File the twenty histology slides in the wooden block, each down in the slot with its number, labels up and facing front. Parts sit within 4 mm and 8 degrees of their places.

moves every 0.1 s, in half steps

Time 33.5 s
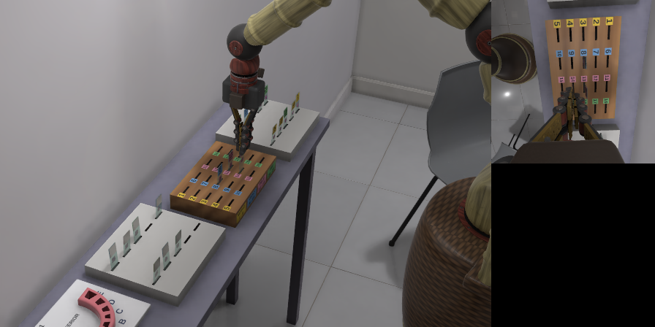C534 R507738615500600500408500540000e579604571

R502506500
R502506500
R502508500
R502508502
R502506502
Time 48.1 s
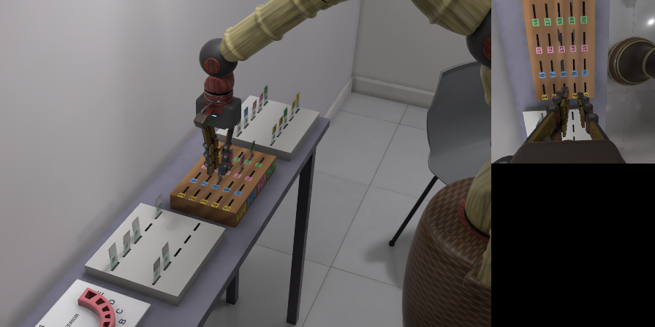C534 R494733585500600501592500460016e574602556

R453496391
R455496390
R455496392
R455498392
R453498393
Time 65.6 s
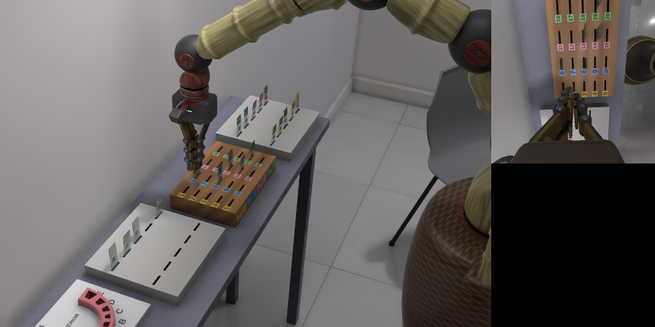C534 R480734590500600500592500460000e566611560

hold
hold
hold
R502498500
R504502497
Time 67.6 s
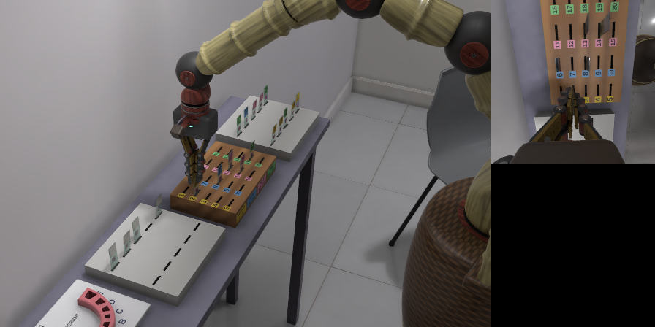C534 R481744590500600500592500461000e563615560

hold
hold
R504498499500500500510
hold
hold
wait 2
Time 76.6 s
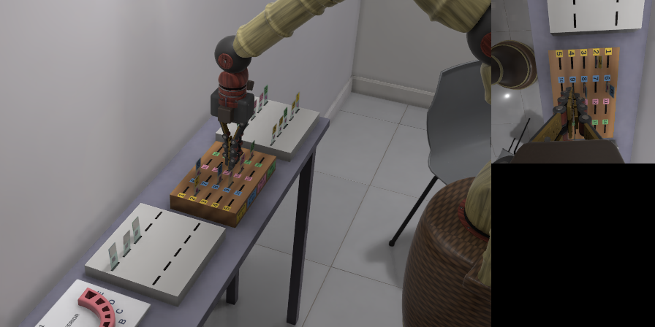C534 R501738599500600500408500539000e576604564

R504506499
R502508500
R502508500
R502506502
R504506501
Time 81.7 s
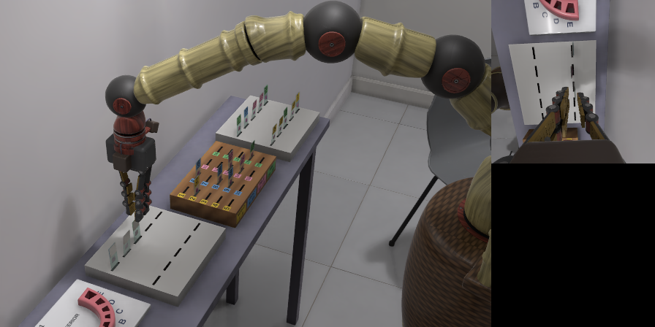C534 R450738549500600500408500539016e548628540

R502504500
R502512500
R502522500
R502524500
R504520499
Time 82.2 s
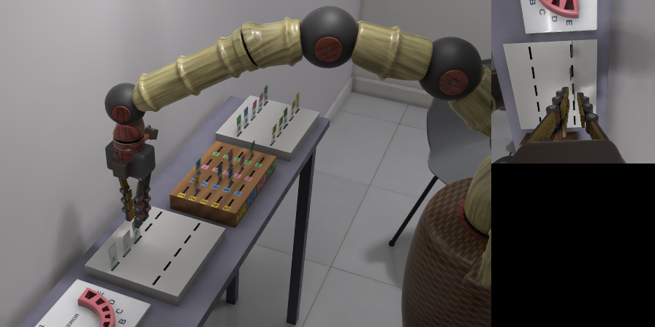C534 R450743549500600500408501539016e546631540

R504512499
hold
hold
hold
hold
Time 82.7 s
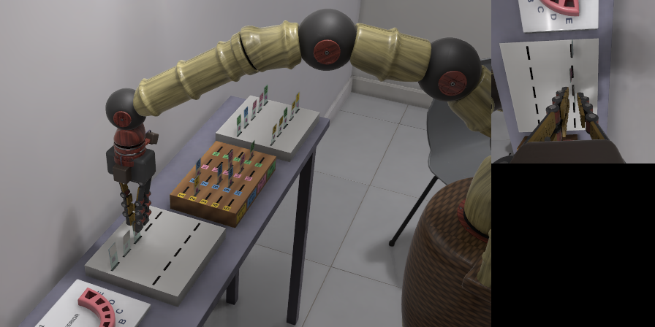C534 R450745549500600500408500539016e546632540

hold
hold
R504494501
hold
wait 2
R502496500500500500484
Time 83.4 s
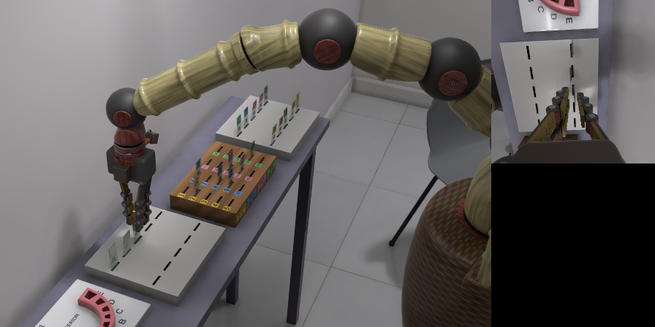C534 R450745549500600500408500539016e546631540

hold
R504496501
R504496501
hold
hold
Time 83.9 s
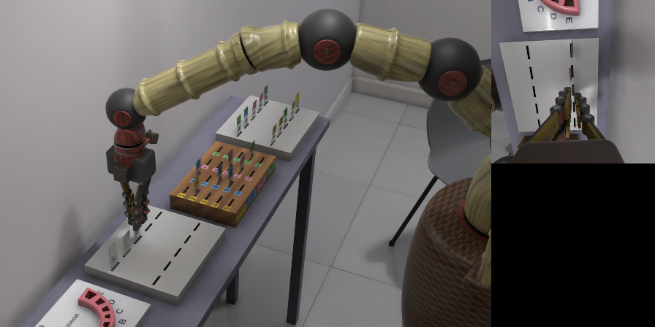C534 R450745549500600500408500539003e546632540

hold
hold
hold
hold
hold
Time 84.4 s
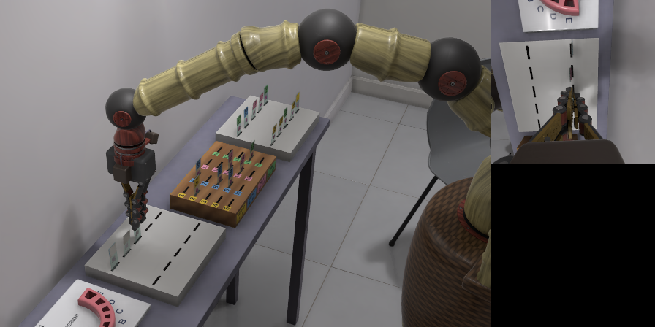C534 R450745549500600500408500539000e546632540

hold
R504494499
R504486499
R504474499
R504448499
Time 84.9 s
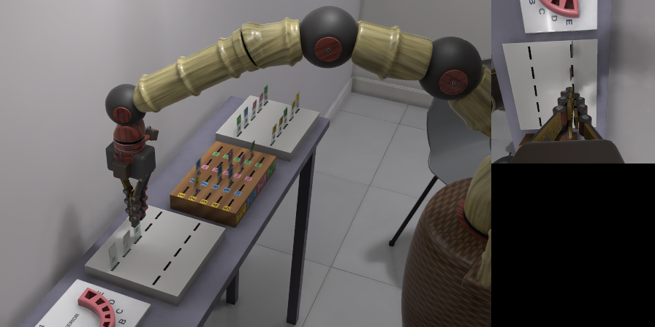C534 R450741549500600500408500539000e547630540

R504426501
R502410502500502500500
R505410503500504500500
R511424514500514500500
R518444529500528500500
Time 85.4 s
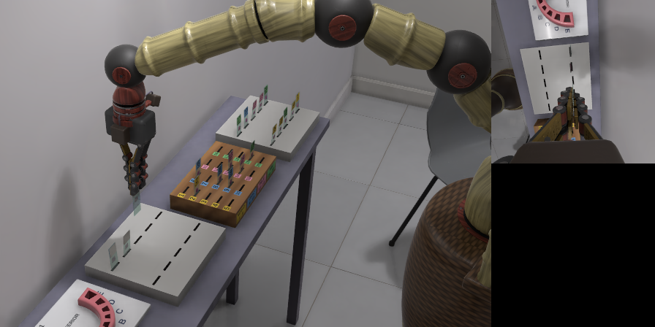C534 R451721551500600500411500546000e552620540

R525470548500548500500
R533488565500564500500
R538496572500570500500
R538494574500574500500
R540496572502576500500
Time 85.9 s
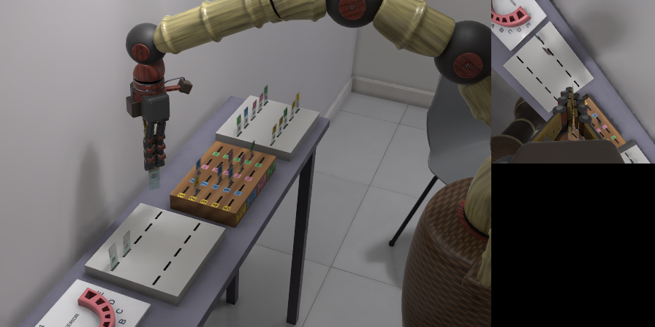C534 R459718569500600500455500589000e557614548

R540496572502574500500
R540496574500574500500
R540496574500576500500
R540496574500576500500
R538494574502574500500
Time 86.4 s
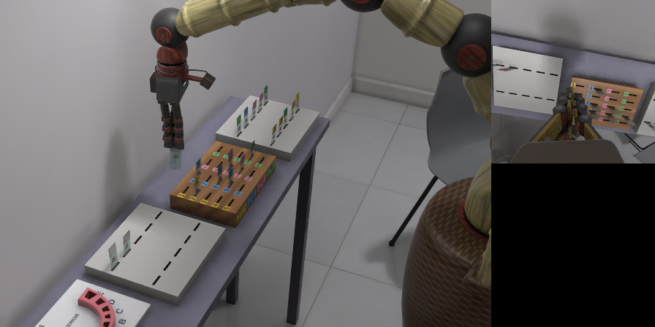C534 R470718590500600500525500597000e563611557

R540496574502574500500
R538496574502576500500
R538496574500576500500
R538496574500574500500
R540496574502574502500
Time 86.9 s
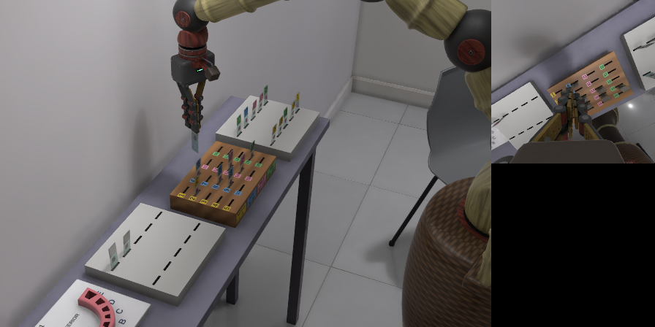C534 R479718610500600500582500557000e568610567

R540496572502576502500
R540496572500576500500
R538496574500574500500
R536498575502574500500
R538500570502572500500
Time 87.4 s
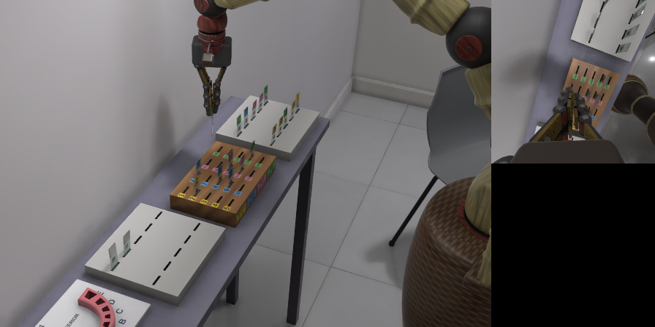C534 R489718630500600500599500490000e572610576

R533508557502560500500
R527520544502546502500
R515540524500528500500
R508554511500512500500
R505556503
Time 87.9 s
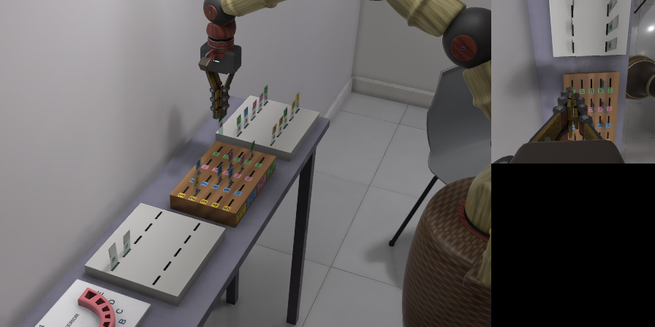C534 R493729639501600500592499460000e572615583

R504546499
R504528497
R504512499
hold
hold
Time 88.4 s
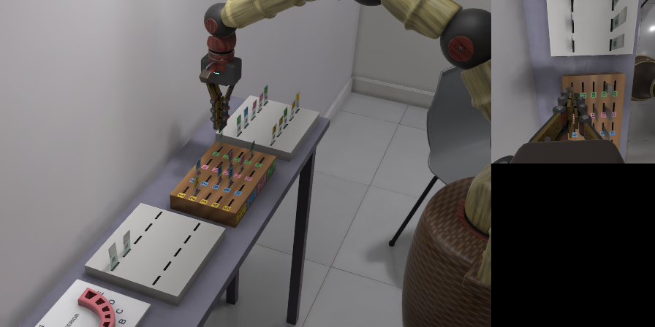C534 R494735638500600500592500461000e571618584

hold
R502498500
R500502500
R500504498
R502506500
R502506500
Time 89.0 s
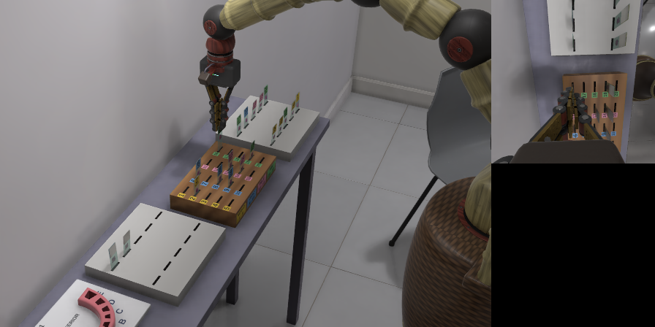C534 R493737638500600500592500461000e570619584

R504508499
R504506499
R504506501
R502506502
R502508500
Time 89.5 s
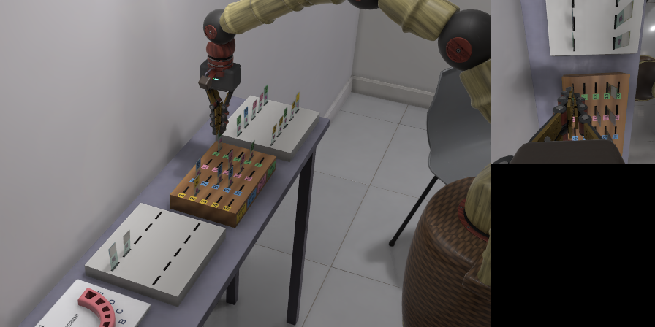C534 R493739638500600500592500461000e569621584

R502508500
R504506499
R504506499
R504508499
R504508499
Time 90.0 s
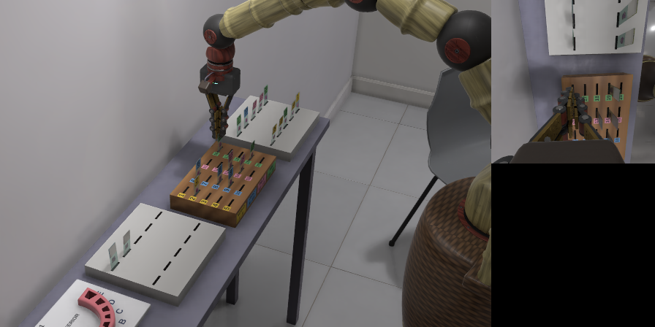C534 R493742638500600500592500461000e569622585

R504504499
R504502499
hold
hold
R502496500500500500510
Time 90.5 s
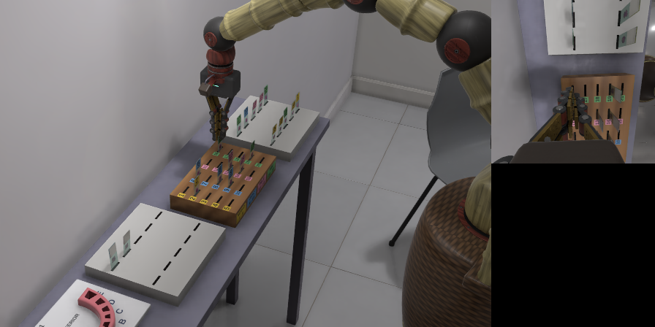C534 R493744638500600500592500461000e568623585

hold
hold
hold
R504496501
hold
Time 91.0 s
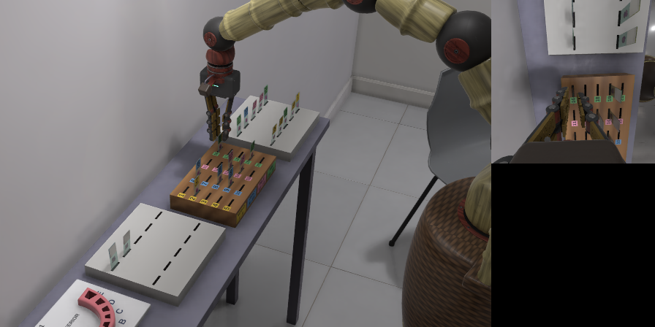C534 R493744638500600500592500461016e568623585

hold
R502488500
R502476500
R501456496
R500446490
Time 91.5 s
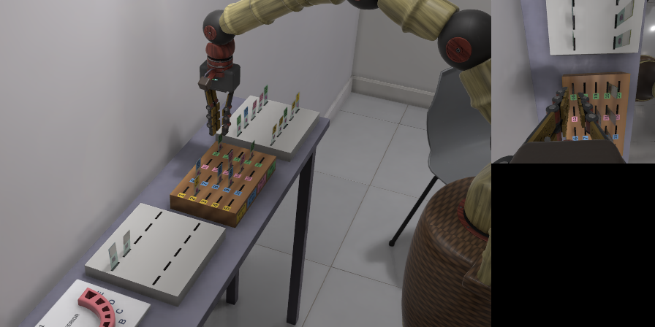C534 R493738638500600500592500461016e569620584

R488454470
R477476445
R464492419
R455496401
R451496393
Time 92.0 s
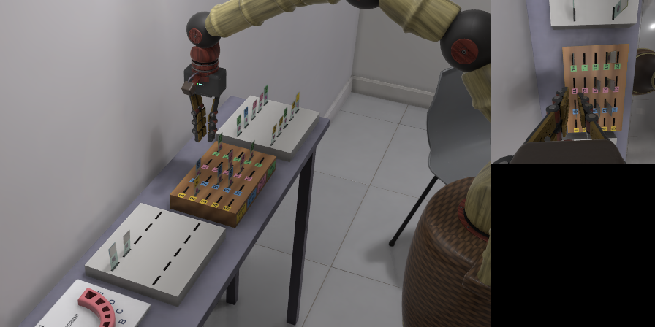C534 R485734621500600500592500461016e567616575

R451496393
R453496393
R453496393
R451496393498500502500
R451498391
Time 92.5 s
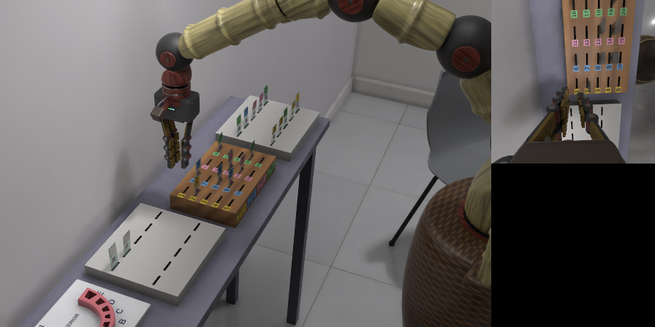C534 R469734589500600501592500461016e560617560

R451496391
R451496393
R451494393
R453498393
R451498393
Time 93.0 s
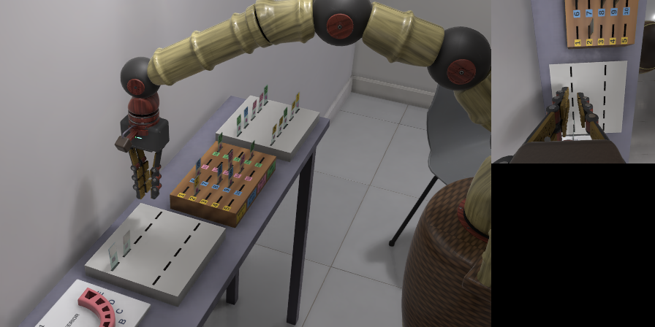C534 R456734562500600500592500461016e552622546

R452502397
R458510408
R467514425
R481510455
R494504479
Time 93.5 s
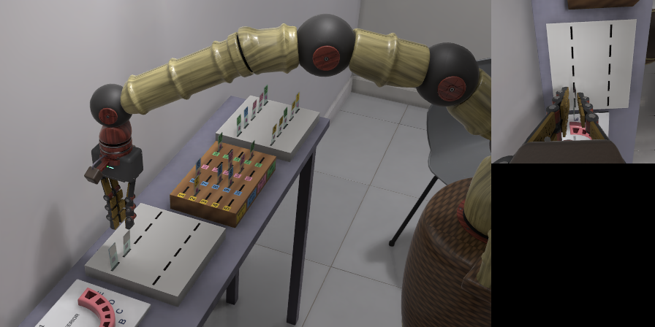C534 R445737539500600500592500461016e545632535

hold
R504496499
hold
hold
R504506499
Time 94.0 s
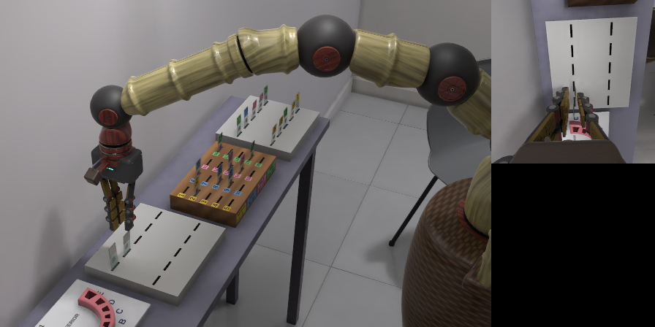C534 R445738538500600500592500461016e545632535

R506514501
R506522501
R504522501
R504520499
R504514499
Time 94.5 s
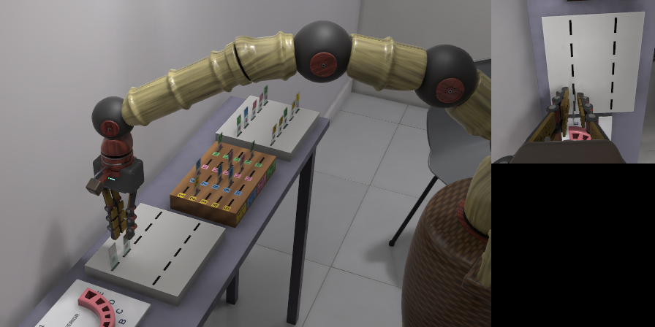C534 R445744538500600500592500461016e544635535

hold
hold
hold
hold
R504498501500500500484
hold
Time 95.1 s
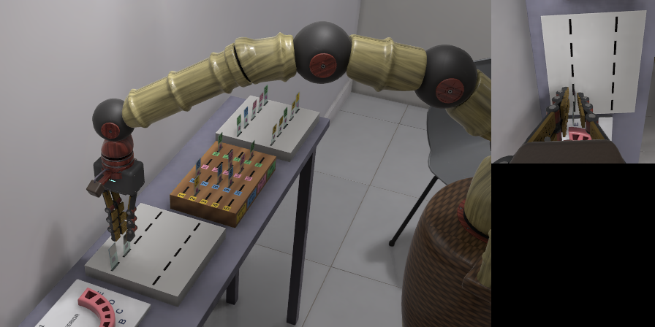C534 R445745538500600500592500461016e543635535

hold
R504494499
hold
hold
hold
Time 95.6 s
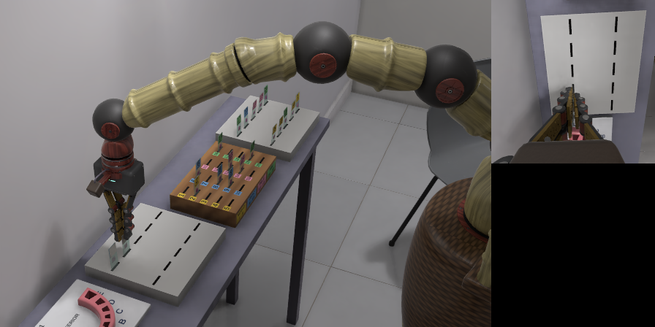C534 R445745538500600500592500461001e544635535

hold
hold
hold
hold
hold
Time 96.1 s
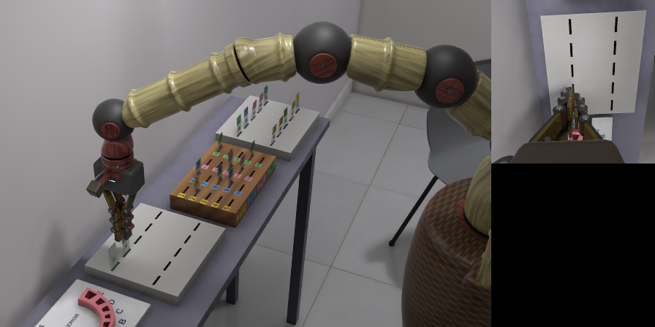C534 R445745538500600500592500461000e543635535

hold
R504488501
R504474501
R502446500
R504424499
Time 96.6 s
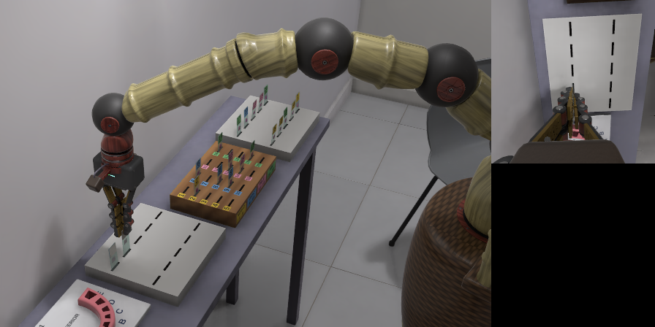C534 R445742539500600500592500461000e545633535

R504408501
R507410503500498500500
R510424512500486500500
R517446525502472498500
R527468544500454498500
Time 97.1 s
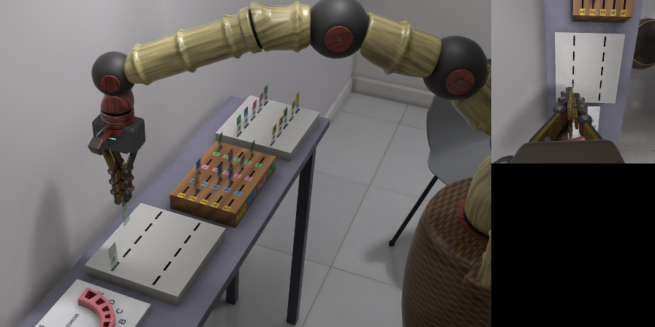C534 R447720541500600500596500471000e549622536

R537486558500438500500
R543494565500430500500
R543494565500428498500
R543496565500426498500
R543498565502426500500
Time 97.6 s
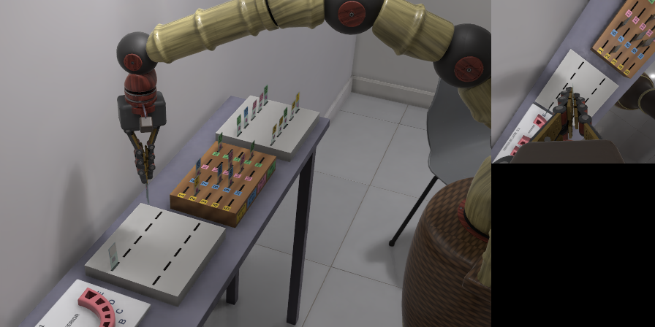C534 R457718558500600500594500534000e556614544

R543496567502426500500
R543494565500426500500
R543496567500426498500
R543496567502426498500
R541496566502426500500
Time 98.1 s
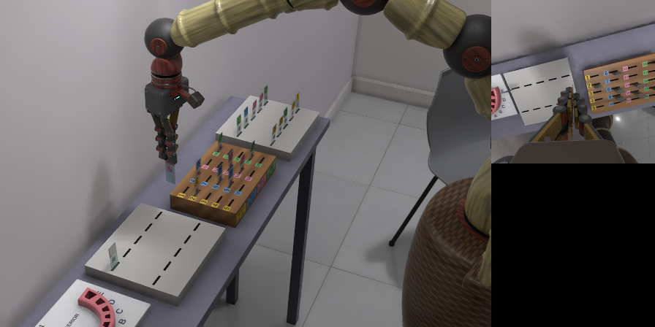C534 R468718577500600500550500586000e563609552

R543496565500426500500
R543496567500426498500
R541496568500426498500
R541496566502426500500
R541494566502426500500
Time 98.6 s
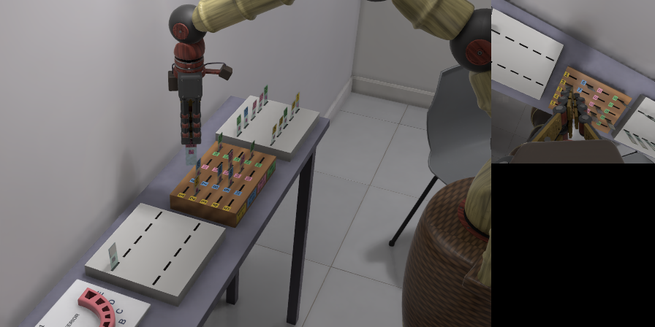C534 R478718595500600500483500599000e569606560

R543494565500426500500
R545498565500426500500
R543498567500426500500
R541498566502426500500
R537510558502434500500
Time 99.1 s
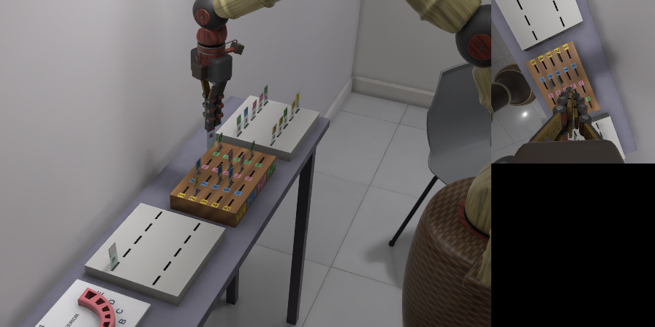C534 R489718613499600500424500564000e574604568

R531524547502446498500
R522542528500464498500
R511552514500482500500
R507556503
R504546501
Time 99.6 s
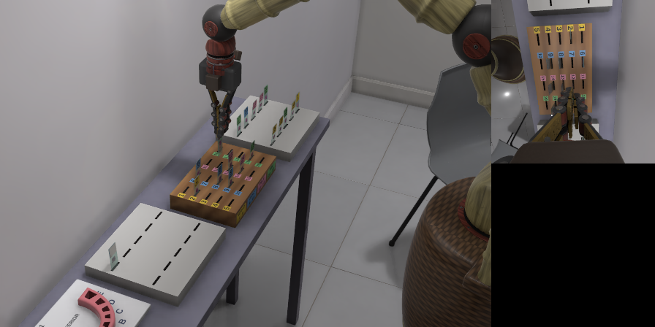C534 R494731620500600500408501540000e573610574

R504528499
R504512499
R504502499
hold
hold
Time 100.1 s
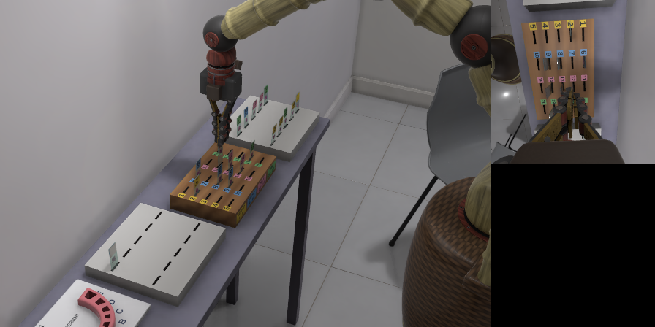C534 R494735620500600500408500540000e572611574

hold
hold
R500500500
R500502500
R502506500
R502506500
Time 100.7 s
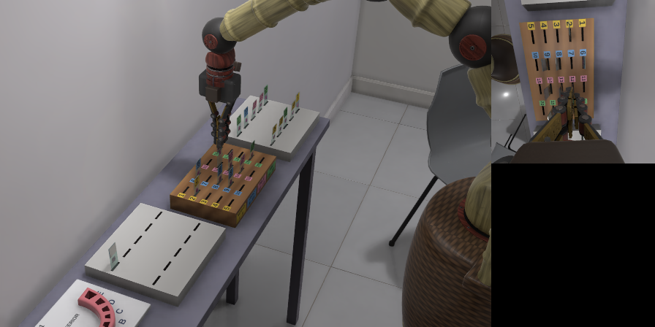C534 R493737620500600500408500540000e571612574

R504506499
R504506499
R504508499
R504508499
R502506502
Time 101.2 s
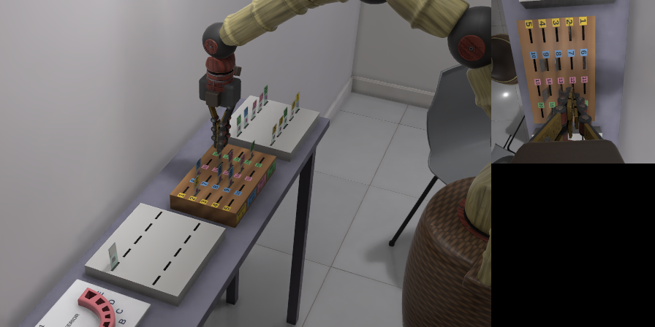C534 R493740620500600500408500540000e570614575

R502506502
R504508499
R504508499
R504508499
R502506500
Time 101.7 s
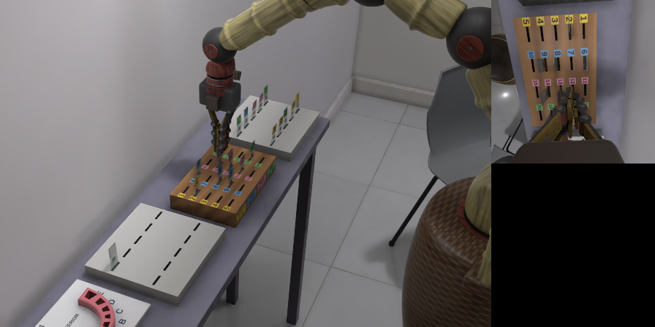C534 R493743620500600500408500540000e569615575

R502504500
R504500499
R504498501
hold
hold
hold
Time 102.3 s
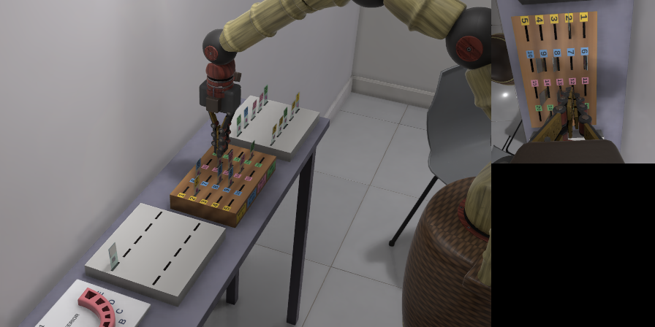C534 R493744620500600500408500540000e569616576

R502496500500498500510
hold
hold
R504496499
hold
